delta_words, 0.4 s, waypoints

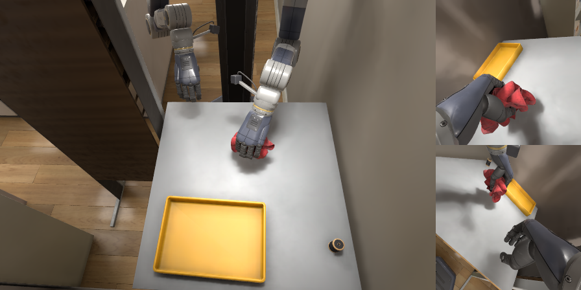R -114 678 600, 0 100 0, 13 0 -99, 24, tips 15 27 124, 21 66 125, 4 66 126, -13 67 121, -28 68 109. L 44 708 403, 0 100 0, 53 0 85, 16, tips 15 -31 124, 21 -62 126, 4 -62 126, -12 -63 121, -28 -65 110. Base. Camera 794, -5 86 50, 100 6 0

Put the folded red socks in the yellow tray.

R right 0 open 1t500500500i500500500m500500500r500501500l500500500 L right 0 close 2t500498500i500501500m499501499r500500500l500500500 B500500495
